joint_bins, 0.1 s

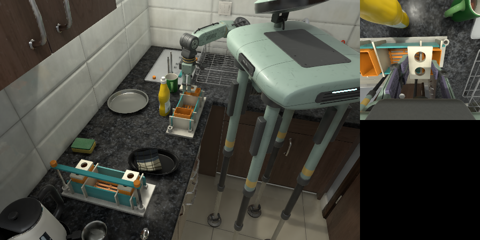R joints 12 110 -70 130 118 -93 61, 400 282 147, 1 0 -100, 87 -49 1, 51. Torso joints 612. Base. Camera -719 579 907, 74 -17 -65, -22 -98 0

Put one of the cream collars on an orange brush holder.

111 127 128 126 128 127 143 89 127 128 128 128
